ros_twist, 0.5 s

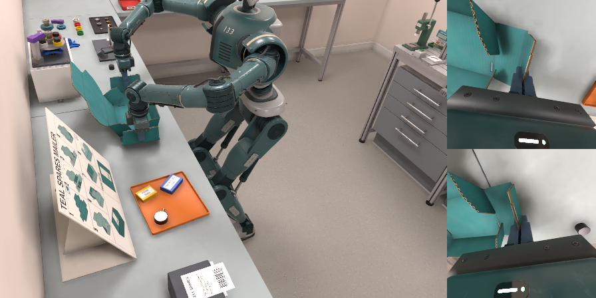R 476 -194 58, 0 15 -99, -2 -99 -15, 2. L 484 186 58, -2 -14 -99, 2 99 -14, 2. Base. Camera 641 1271 915, -32 -70 -64, -93 35 8

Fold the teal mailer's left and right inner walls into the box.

right_twist: {linear: {x: 0.003, y: 0.149, z: 0.096}, angular: {x: -0.35, y: 0.00, z: 0.02}}
right_gripper: {position: 0.000}
left_twist: {linear: {x: -0.002, y: -0.149, z: 0.098}, angular: {x: 0.37, y: -0.02, z: -0.01}}
left_gripper: {position: 0.000}
cmd_vel: {linear: {x: 0.000, y: 0.000}, angular: {z: 0.000}}
